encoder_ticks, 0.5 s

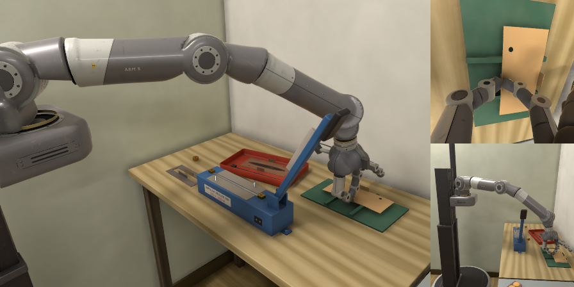R joints 31 85 -1 37 -5 55 -46, 758 -389 38, 22 -2 -98, 97 -9 22, 0, tips 0 -12 176, 30 123 159, 0 9 178, -30 121 159. Torso joints 885. Base. Camera -112 -789 593, 61 69 -38, 72 -68 -8
2397,3019,2036,2464,1987,2669,1528,0,0,-12,176,30,123,159,0,9,178,-30,121,159,885,0,0,2048

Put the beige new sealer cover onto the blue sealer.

2410,2966,2057,2552,2008,2602,1528,0,0,-2,171,30,108,170,0,-6,171,-30,106,170,885,0,0,2048
